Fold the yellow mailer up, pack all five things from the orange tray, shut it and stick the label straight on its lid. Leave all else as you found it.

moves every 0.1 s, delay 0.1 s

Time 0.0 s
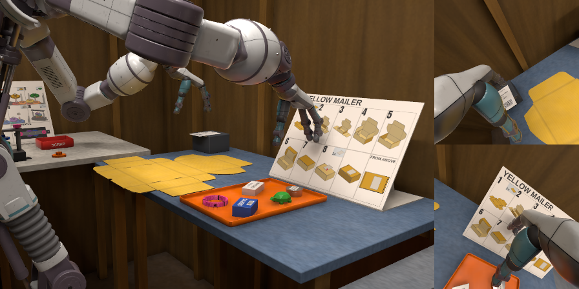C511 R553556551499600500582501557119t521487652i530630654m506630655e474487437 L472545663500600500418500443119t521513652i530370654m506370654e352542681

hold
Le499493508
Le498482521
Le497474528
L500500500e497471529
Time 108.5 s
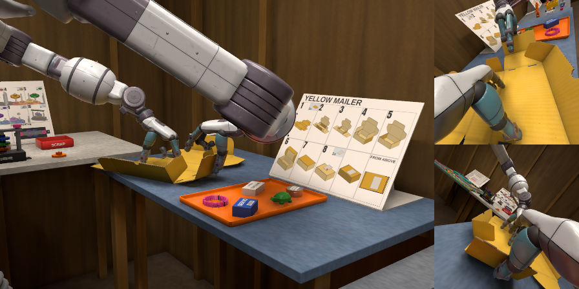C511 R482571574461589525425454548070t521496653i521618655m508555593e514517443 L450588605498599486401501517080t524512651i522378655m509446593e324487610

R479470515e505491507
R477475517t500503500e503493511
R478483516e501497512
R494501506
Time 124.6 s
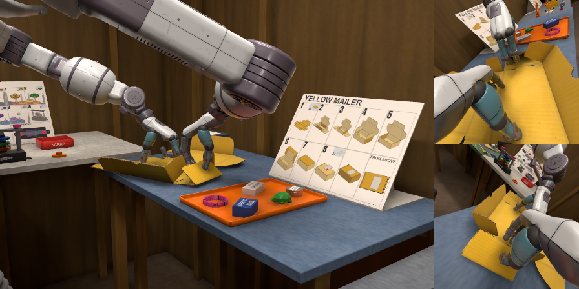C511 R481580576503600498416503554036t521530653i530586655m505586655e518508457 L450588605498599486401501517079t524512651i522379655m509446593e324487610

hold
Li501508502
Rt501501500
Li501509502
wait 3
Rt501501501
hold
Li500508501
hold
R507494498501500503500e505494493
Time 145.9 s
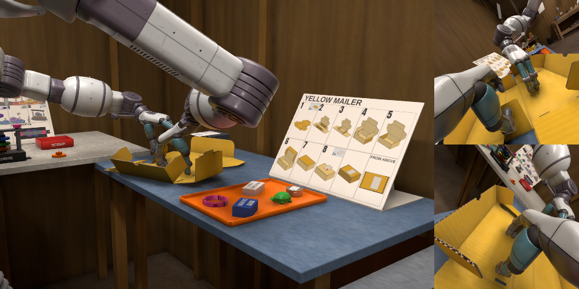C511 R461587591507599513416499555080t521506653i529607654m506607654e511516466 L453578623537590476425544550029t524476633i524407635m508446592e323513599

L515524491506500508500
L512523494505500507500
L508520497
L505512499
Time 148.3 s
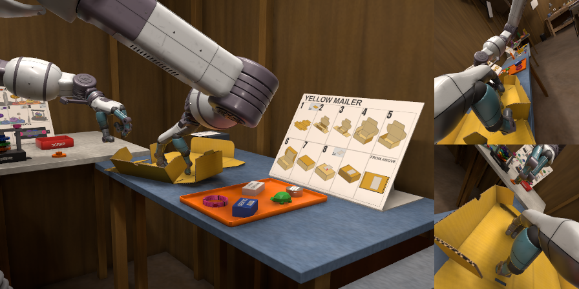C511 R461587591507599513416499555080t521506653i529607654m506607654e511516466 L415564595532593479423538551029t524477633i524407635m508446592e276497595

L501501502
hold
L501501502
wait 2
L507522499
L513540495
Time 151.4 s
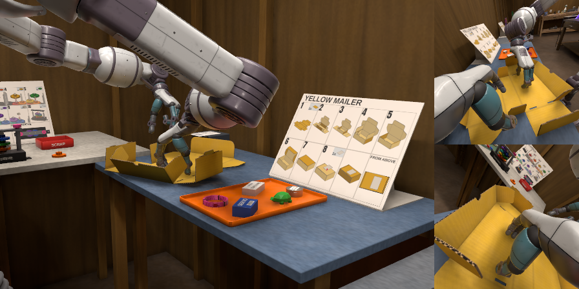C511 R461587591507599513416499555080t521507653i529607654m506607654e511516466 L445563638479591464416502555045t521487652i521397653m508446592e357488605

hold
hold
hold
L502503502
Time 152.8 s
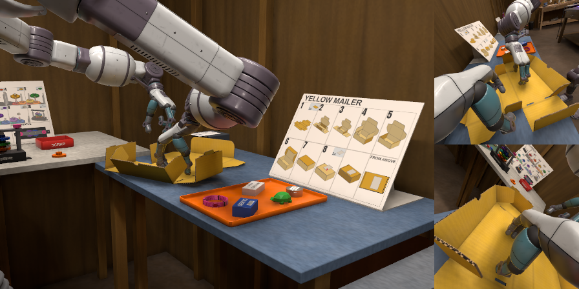C511 R461587591507599513416499555080t521506653i529607654m506607654e511517466 L438564635483595475417500555032t523479639i524407638m508446592e333488609

L465504478512500490500t500491497i501510499e421497500
L463506477512500490500t500491499i500505500e424498494
L464510478510500491500i501505500e433499491
L466514480508500493500i500502500e444501489
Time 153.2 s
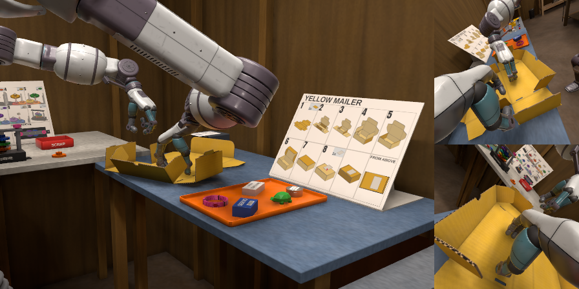C511 R461587591507599513416499555080t521506653i529607654m506607654e511516466 L425565627494599491417500556018t523470634i525416636m508446592e309486609

L473524486505500495500t501500500e462506489
L485534495t500499500e484512492
L493537501t500501499i500502499e499515495
L498529503t500497498i501506498m500500497
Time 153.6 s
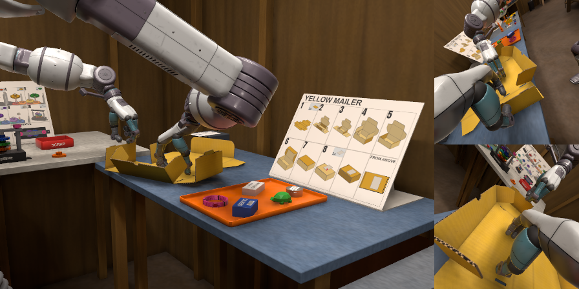C511 R461587591507599513416498555080t521506653i529607654m506607654e511516466 L413574621501600500417501555014t524466634i526418636m508446592e292489605

L499516504t500499500i500500499m500500501
L498514502t500498501i500502501
Lt500497501i500503501
Lt500496500
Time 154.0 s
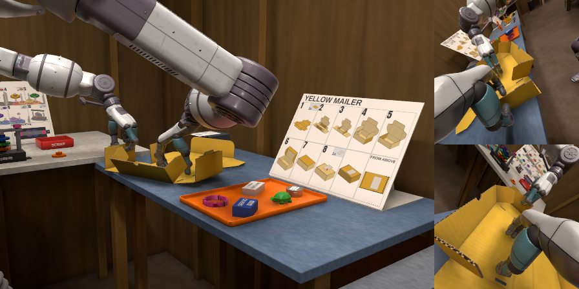C511 R461587591507599513416499555080t520507653i528607654m506607654e511516466 L413580621502600500417502555011t524465633i526420635m509446585e293491604

Lt500496500i501505500
Lt500497500i501505500
Lt500497500i501505500
Lt500497500i500505500
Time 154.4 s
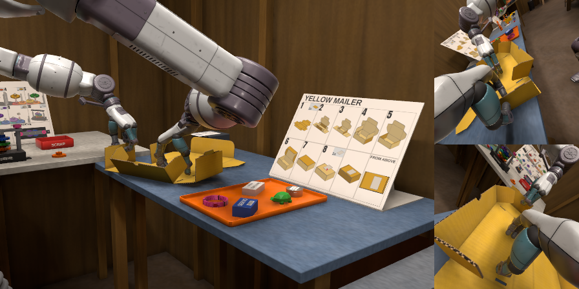C511 R461587590507599513416499555080t520507653i528607654m506607654e511516466 L413580621502600500417502555004t524461633i527426635m509446585e293491604

Lt500496500i500505500
Lt500496500i500505500
Lt500496500i501504500
Lt500495500
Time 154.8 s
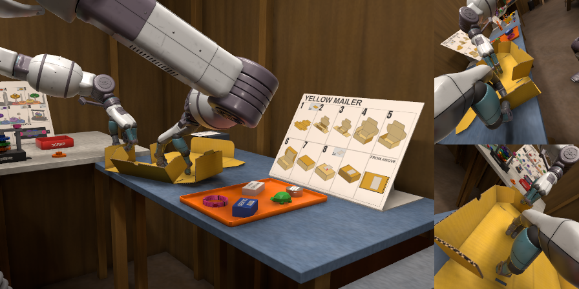C511 R461587590507599513416499555080t520507653i528607654m506607654e511516466 L413580621502600500417502555000t524456634i528433636m509446585e293491604

Lt500499499i500501499
Lt501494496i501506496m500499505
Lt502489493i502511493m500499501
Lt502486492i503512492m500499498
Lm500499497
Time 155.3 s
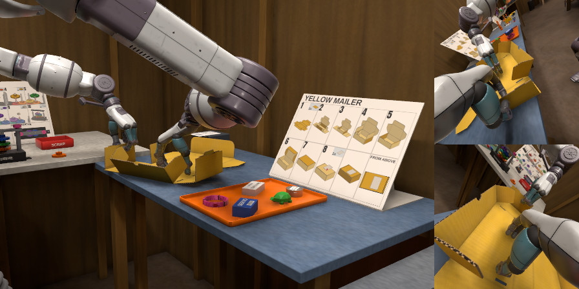C511 R461587591507599513416499555080t520507653i528607654m506607654e511516466 L413580621502600500417502555000t524454633i528436634m509446584e293491604

Lt502485493i503512493m500500497
Lm500500497
hold
L500506501
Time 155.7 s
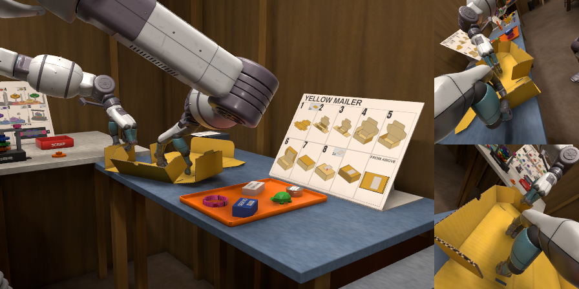C511 R461587591507599513416499555080t520507653i528607654m506607654e511516466 L413580621502600500417502555000t524455632i528436633m509445581e293492604

L501501501501500503500
L507492497504500508500
L514483492507500512500
L521477488509500515500
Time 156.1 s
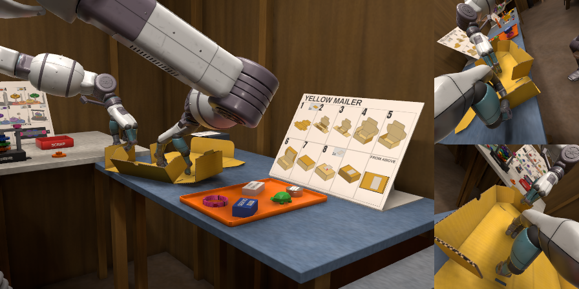C511 R461587591507599513416499555080t521506653i529607654m506607654e511517466 L413579621497600502417496555000t524454633i528435635m509445580e295490605

L524479486510500516500e538474514
L528483483510500516500
L530487482510500516500
L532493481509500515500
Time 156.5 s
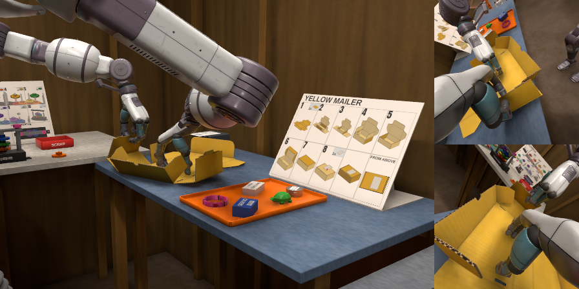C511 R461587591507599513416499555081t521506653i529607654m506607654e511516466 L421569616475595517420470552000t524454633i528435635m509444580e309480611

L526498485506501510500
L501504501499501499500
L475510518492500490500e457507497
L462518526489500485500i503514491m500500499e441513493
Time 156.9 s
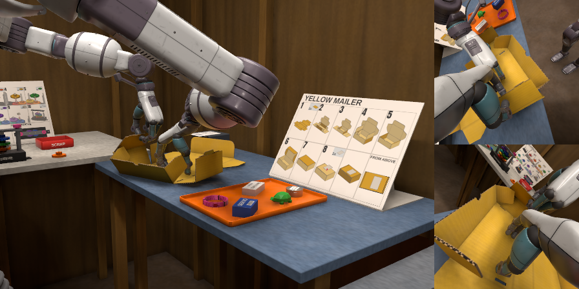C511 R461587591507599513416499555080t521508653i529608654m506607654e511516466 L429567611464590525425456549000t524454633i528435635m509444580e323478612

L466522524489501485500e448517490
L481516514493501491500
hold
hold
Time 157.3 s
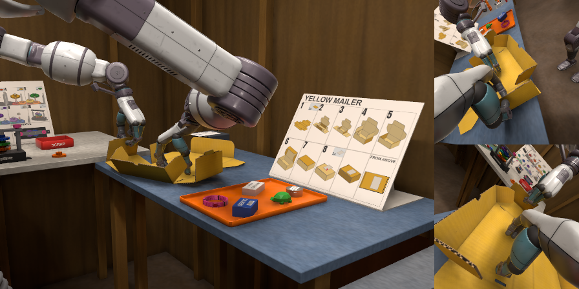C511 R460587591507599513416498555081t521505653i529606654m506607654e511517466 L416573619481597513419477554000t524454633i528435635m509445579e303483609

hold
hold
hold
hold
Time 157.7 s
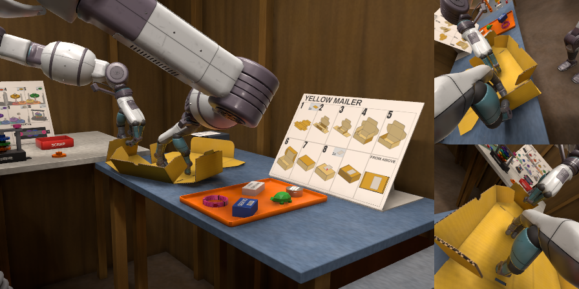C511 R461587591507599513416499555080t521507653i529607654m506607654e511516466 L417573619481597513419477554000t524454633i528436635m509445579e303483609

hold
Lt501492496i501508495
Lt500499499i500502499
Lt500501500i501500500
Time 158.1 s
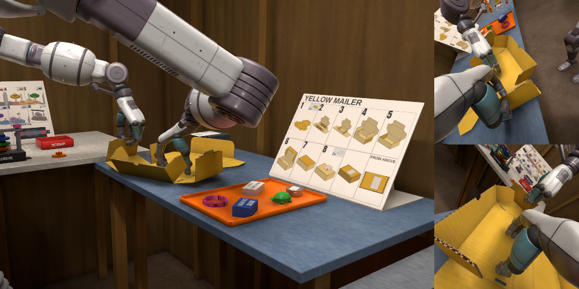C511 R461587591507599513416499555080t521506653i529607654m506607654e511516466 L417573619481597513419477554000t524454633i528435635m509445579e303483609

Li500499500
Lt500501500i500499500
Li500499500
L501502502t501504500i500496500
Lt501509501i499488500m500501506
Lt500511500i498486500m500500507
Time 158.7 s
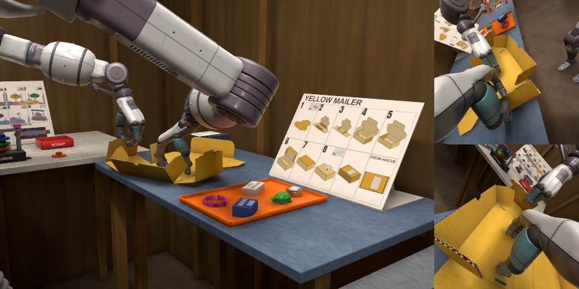C511 R461587591507599513416499555080t521506653i529607654m506607654e511516466 L417573619481597513419477554001t525459633i528430635m509445580e303483609

Lt500511502i498487500m500499509
Lt500505500m500500507
Lt499501500i499497500m500500504
L502497501t500498499m500500504
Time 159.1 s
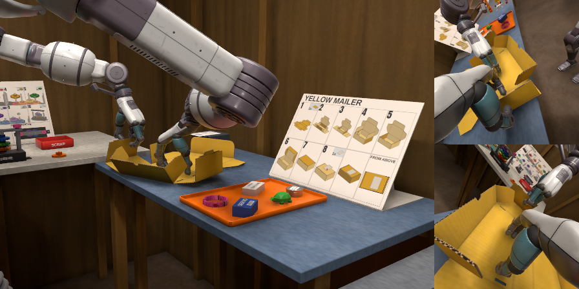C511 R461587591507599513416499555080t521506653i529607654m506607654e511516466 L417573619481597513419477554017t525468634i526417635m509445589e303483609

L504482499t500498499m500500505
L510471502497499500500t500502500i500497500m500501504
L520471512492499500500t500506500i499493500m500501501
L529479520487499501500t500509501i499491500e536499505
